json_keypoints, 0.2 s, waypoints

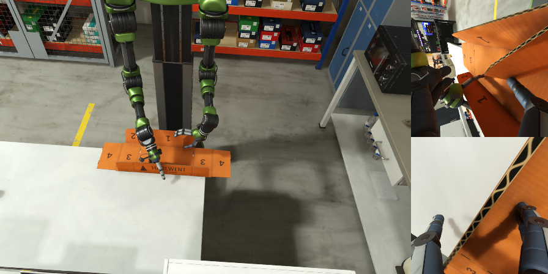R 510 -34 837, 21 15 -97, -80 -55 -26, 126, tips 0 -75 146, 12 74 147, -12 73 147. L 352 89 917, 3 -87 -50, 10 50 -86, 100, tips 0 59 145, 12 -58 146, -12 -58 147. Base. Camera 1489 193 2354, -63 2 -77, -4 100 5
{"right": {"points": [485.3, -52.1, 952.9, 568.3, 5.9, 855.5, 452.0, -74.3, 818.2], "thumb": [0.0, -74.8, 146.0], "index": [11.5, 73.8, 146.8], "middle": [-11.5, 73.1, 147.3]}, "left": {"points": [348.3, 192.6, 976.5, 358.1, 118.6, 865.1, 345.7, 58.8, 968.2], "thumb": [0.0, 59.2, 144.9], "index": [11.5, -57.8, 146.5], "middle": [-11.5, -57.9, 146.8]}, "base": [0.0, 0.0, 0.000]}

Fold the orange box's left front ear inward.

{"right": {"points": [477.7, -54.1, 941.4, 562.5, 7.4, 847.8, 448.9, -74.2, 805.4], "thumb": [0.0, -74.4, 145.9], "index": [11.5, 71.2, 147.9], "middle": [-11.5, 74.5, 146.9]}, "left": {"points": [354.2, 201.8, 978.1, 363.5, 127.7, 866.6, 351.0, 67.9, 970.0], "index": [11.5, -58.2, 146.4], "middle": [-11.5, -57.7, 146.7]}, "base": [0.0, -0.2, 0.000]}
